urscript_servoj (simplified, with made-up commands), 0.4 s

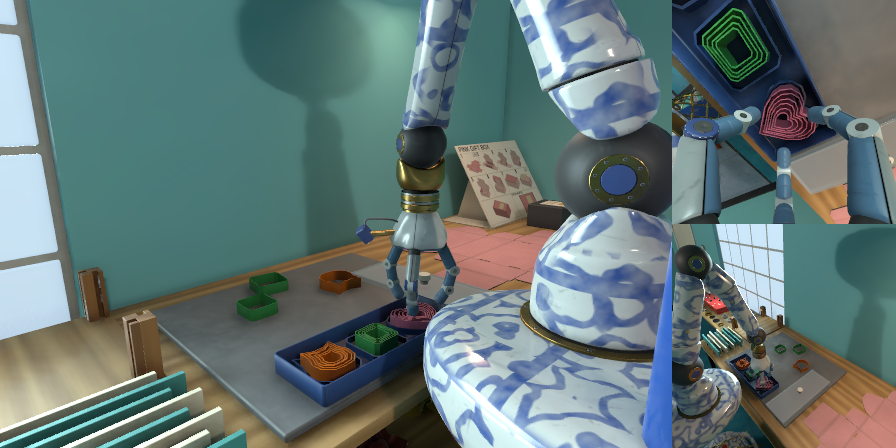R joints -23 17 -27 144 23 22 33, 334 -10 68, 1 1 -100, 54 -84 0, 61, tips 0 -39 147, 34 19 146, -33 19 146. Torso joints 515. Base. Camera -122 499 354, 78 -59 -23, -61 -79 -3
servoj([-0.4032, 0.3052, -0.4737, 2.5102, 0.3944, 0.3795, 0.5776])
rq_move(145)
set_thumb([0.000, -0.039, 0.147])
set_index([0.034, 0.019, 0.146])
set_middle([-0.033, 0.019, 0.146])
set_torso([0.515])
set_base([0.000, 0.000, 0.0000])

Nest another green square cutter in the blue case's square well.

servoj([-0.4966, 0.4067, -0.4098, 2.2174, 0.3085, 0.5686, 0.5805])
rq_move(143)
set_middle([-0.034, 0.020, 0.146])
set_base([0.000, 0.000, -0.0001])
